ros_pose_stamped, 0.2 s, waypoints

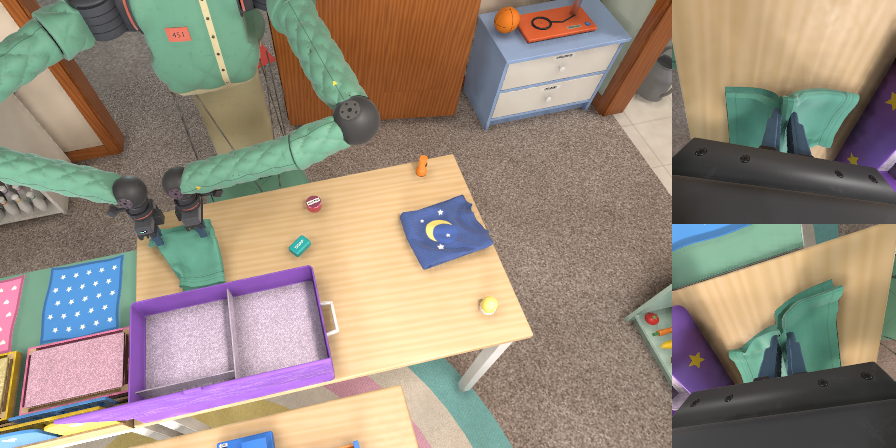R 596 -239 856, 14 1 -99, -99 1 -14, 9. L 598 -108 856, 14 0 -99, 99 -1 14, 10. Base. Camera 1387 202 2048, -52 6 -85, 20 98 -5
right_pose: {position: {x: 0.5958, y: -0.2392, z: 0.8558}, orientation: {x: -0.703, y: 0.708, z: -0.049, w: 0.053}}
right_gripper: {position: 0.0087}
left_pose: {position: {x: 0.5978, y: -0.1081, z: 0.8559}, orientation: {x: 0.707, y: 0.703, z: 0.053, w: 0.049}}
left_gripper: {position: 0.0098}
base: {forward: 0.0000, left: 0.0000, turn_left: 0.000}

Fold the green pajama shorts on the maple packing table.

right_pose: {position: {x: 0.6046, y: -0.2395, z: 0.8775}, orientation: {x: -0.699, y: 0.707, z: -0.074, w: 0.076}}
right_gripper: {position: 0.0057}
left_pose: {position: {x: 0.6070, y: -0.1078, z: 0.8780}, orientation: {x: 0.705, y: 0.701, z: 0.075, w: 0.076}}
left_gripper: {position: 0.0055}
